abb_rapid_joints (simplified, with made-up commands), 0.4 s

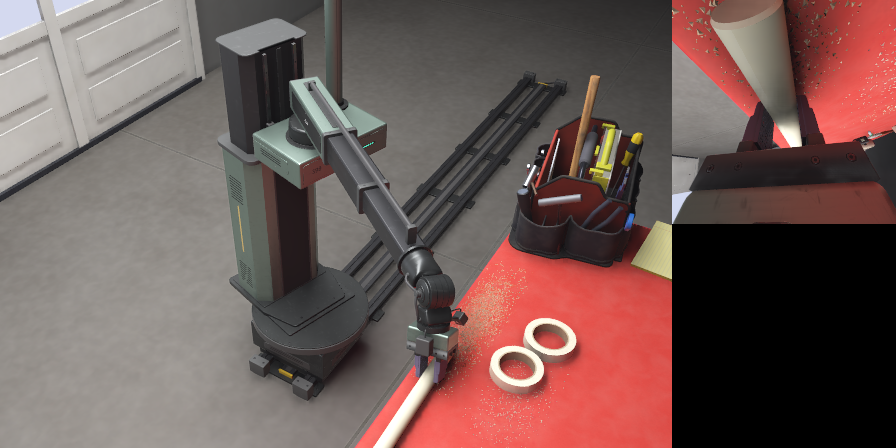R joints 22 222 222 -9 -70 55, 884 -359 26, 27 -27 -92, 94 29 19, 31. Torso joints 635. Base. Camera 1522 -1159 1233, -60 51 -62, 65 76 -1
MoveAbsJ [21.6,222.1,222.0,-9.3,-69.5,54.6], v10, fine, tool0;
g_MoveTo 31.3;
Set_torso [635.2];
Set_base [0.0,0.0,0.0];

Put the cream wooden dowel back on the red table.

MoveAbsJ [23.6,235.2,235.2,-9.0,-69.1,53.0], v150, fine, tool0;
g_MoveTo 24.9;
Set_base [0.0,0.1,0.0];
